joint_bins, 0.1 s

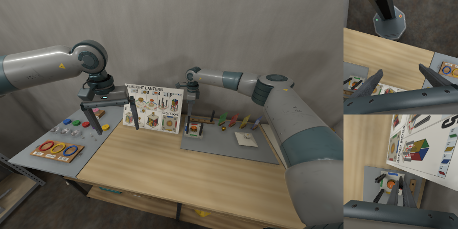R joints 95 34 -99 73 -85 85 -28, 730 -265 130, 0 0 -100, 92 -39 0, 13. L joints 104 33 -83 114 -73 98 -96, 510 116 281, 0 0 -100, 0 100 0, 128. Torso joints 726. Base. Camera 141 -18 613, 77 -16 -62, -21 -98 0

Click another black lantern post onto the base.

127 127 128 125 129 129 126 0 128 128 128 128 128 128 128 255 128 128 128 128
